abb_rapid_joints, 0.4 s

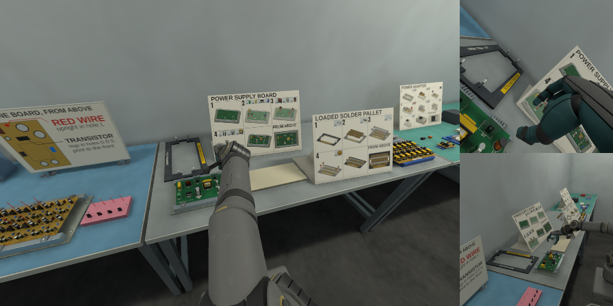R joints -116 31 -126 119 58 31 -39, 494 55 134, 32 2 -95, 95 2 32, 26, tips 12 13 104, 13 66 105, 6 37 62. Torso joints 340. Base. Camera 23 136 528, 78 -21 -59, -26 -97 0
MoveAbsJ [-116.5,30.8,-125.6,119.3,57.6,30.6,-39.2], vmax, fine, tool0;
g_MoveTo 25.6;
Set_thumb [12.4,12.9,104.4];
Set_index [12.9,65.7,105.1];
Set_middle [5.6,36.5,61.9];
Set_torso [340.5];
Set_base [0.0,0.0,0.0];

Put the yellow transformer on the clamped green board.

MoveAbsJ [-111.3,30.6,-136.2,124.6,67.2,37.3,-61.2], vmax, fine, tool0;
g_MoveTo 25.9;
Set_thumb [12.5,12.7,104.5];
Set_index [13.0,65.5,105.1];
Set_middle [5.6,36.6,61.8];
Set_base [0.1,0.0,0.0];
